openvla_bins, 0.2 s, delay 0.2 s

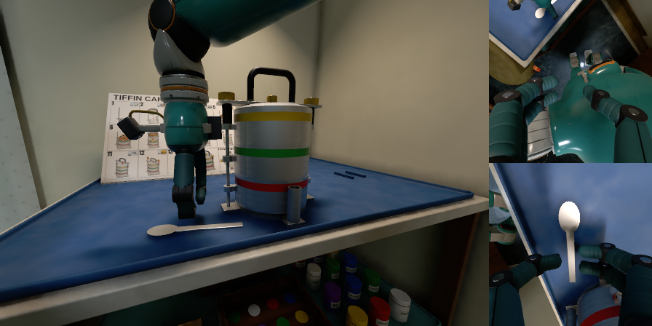R -77 68 260, 0 98 18, -17 -17 97, 20, tips 0 -19 129, 12 17 130, -12 17 130. L -80 -206 5, 0 98 18, 88 9 -48, 32, tips 0 25 145, 12 -24 147, -12 -24 147. Base. Head 16 11. Camera 152, 0 -98 -18

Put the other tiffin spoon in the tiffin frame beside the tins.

128 135 129 128 128 128 44 128 128 128 128 128 128 128 128 128 128 128 128 128 128 128 65 128 128 128 128 128 128 128 128 128 128 128 128 128 128
